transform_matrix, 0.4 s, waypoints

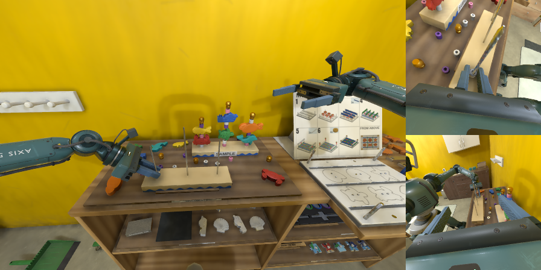R 505 -282 299, -13 98 -16, 99 14 1, 110. L 457 138 64, 13 -72 -68, -99 -17 0, 18. Base. Camera 119 -5 411, 86 -4 -52, -5 -100 0
right matrix: -0.034 0.990 -0.134 0.505 0.160 0.137 0.978 -0.282 0.987 0.012 -0.163 0.299; gripper: 0.110
left matrix: 0.118 -0.985 0.126 0.457 -0.668 -0.172 -0.724 0.138 0.735 0.001 -0.678 0.064; gripper: 0.018
base: 0.000 0.000 0.000

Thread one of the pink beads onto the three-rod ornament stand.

right matrix: -0.034 0.990 -0.133 0.505 0.160 0.137 0.978 -0.282 0.987 0.012 -0.163 0.299
left matrix: 0.118 -0.985 0.127 0.458 -0.669 -0.173 -0.723 0.138 0.734 0.000 -0.679 0.061; gripper: 0.032
